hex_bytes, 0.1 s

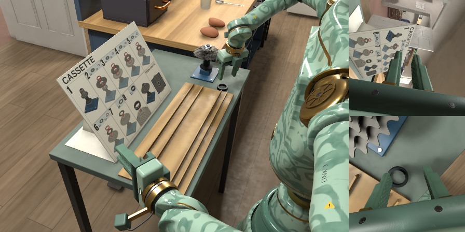R 220 683 1071, -7 99 16, 91 -1 42, 53. L -106 505 470, -62 1 79, 0 -100 1, 17. Base. Camera 734, 1 64 77, 100 -1 0

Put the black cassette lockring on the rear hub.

7DD7CC7FE7D87A993A840800800800800800800D7E800800800
